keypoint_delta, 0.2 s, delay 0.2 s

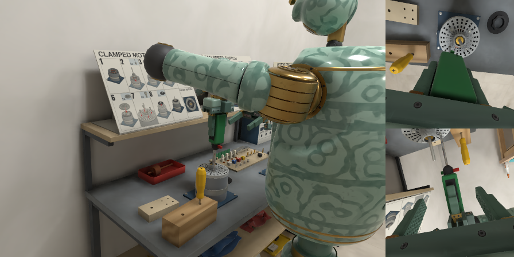R 195 257 1016, -72 36 -59, 63 0 -77, 85. L 99 270 940, 0 100 -1, 77 1 64, 43. Base. Camera 548, 1 27 96, 100 -5 0

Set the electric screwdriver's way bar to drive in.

R500500501499501500499501499 L500509500492501494508501506 B500500500
